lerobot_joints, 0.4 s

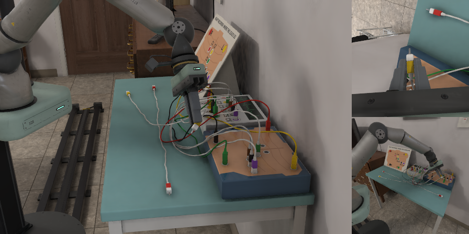R joints -3 43 -1 77 -39 44 -24, 742 -69 162, 39 -43 -81, -67 48 -57, 11. Torso joints 444. Base. Camera 1130 -918 567, -42 82 -39, 89 45 -3
{"j1.pos": -3.5, "j2.pos": 42.5, "j3.pos": -1.4, "j4.pos": 77.1, "j5.pos": -39.3, "j6.pos": 43.6, "j7.pos": -24.4, "grip.pos": 10, "t1.pos": 444.3, "forward.pos": 0.0, "left.pos": 0.0, "turn_left.pos": 0.0}

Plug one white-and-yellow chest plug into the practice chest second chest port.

{"j1.pos": -6.7, "j2.pos": 48.6, "j3.pos": -3.8, "j4.pos": 63.5, "j5.pos": -29.7, "j6.pos": 44.2, "j7.pos": 0.4, "grip.pos": 0, "t1.pos": 444.3, "forward.pos": 0.1, "left.pos": 0.0, "turn_left.pos": 0.0}
